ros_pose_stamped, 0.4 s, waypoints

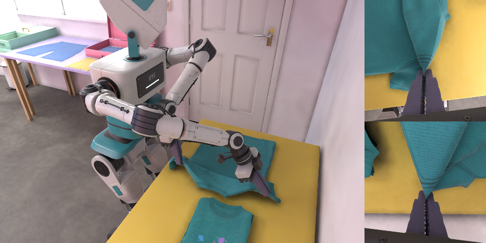R 703 -115 61, 54 12 -83, -3 99 13, 3. L 333 -107 58, 19 3 -98, 4 -100 -2, 4. Base. Camera 752 -856 811, -40 74 -54, 88 47 -1
right_pose: {position: {x: 0.7034, y: -0.1154, z: 0.0611}, orientation: {x: 0.002, y: 0.957, z: 0.065, w: 0.284}}
right_gripper: {position: 0.0028}
left_pose: {position: {x: 0.3331, y: -0.1068, z: 0.0580}, orientation: {x: -0.995, y: -0.017, z: -0.095, w: 0.011}}
left_gripper: {position: 0.0039}
base: {forward: 0.0000, left: 0.0000, turn_left: 0.000}

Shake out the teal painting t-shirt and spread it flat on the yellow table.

right_pose: {position: {x: 0.7035, y: -0.1210, z: 0.0404}, orientation: {x: 0.001, y: 0.957, z: 0.062, w: 0.284}}
right_gripper: {position: 0.0052}
left_pose: {position: {x: 0.3342, y: -0.1133, z: 0.0371}, orientation: {x: -0.996, y: -0.017, z: -0.091, w: 0.009}}
left_gripper: {position: 0.0063}
